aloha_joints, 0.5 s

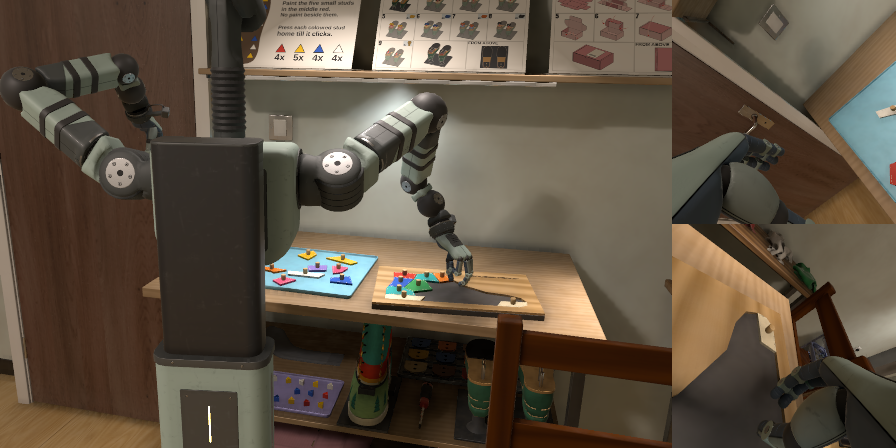R joints 129 39 0 102 63 -19 85, 323 -503 843, 1 2 -100, -74 -67 -2, 22, tips 12 21 104, 20 56 106, 6 56 105, -9 34 55. L joints 167 58 45 120 72 -12 -34, 440 299 1117, 0 0 -100, -100 0 0, 81, tips 13 10 103, 18 -89 104, 3 -89 105, -11 -90 102. Torso joints 704. Base. Camera -1097 -281 1364, 96 6 -26, 6 -100 2
[2.914, 1.019, 0.784, 2.102, 1.254, -0.212, -0.594, 1.00, 0.013, 0.010, 0.103, 0.018, -0.089, 0.104, 0.003, -0.089, 0.105, -0.011, -0.090, 0.102, 2.252, 0.684, 0.006, 1.781, 1.093, -0.336, 1.478, 0.28, 0.012, 0.021, 0.104, 0.020, 0.056, 0.106, 0.006, 0.056, 0.105, -0.009, 0.034, 0.055, 0.704, 0.000, 0.000, 0.000]

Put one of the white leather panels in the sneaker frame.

[2.914, 1.020, 0.784, 2.103, 1.254, -0.212, -0.595, 1.00, 0.013, 0.010, 0.103, 0.018, -0.089, 0.104, 0.003, -0.089, 0.105, -0.011, -0.090, 0.102, 2.235, 0.440, 0.173, 2.145, 1.038, 0.016, 1.444, 0.28, 0.012, 0.021, 0.104, 0.020, 0.057, 0.106, 0.006, 0.056, 0.105, -0.009, 0.034, 0.055, 0.704, 0.000, 0.000, 0.000]
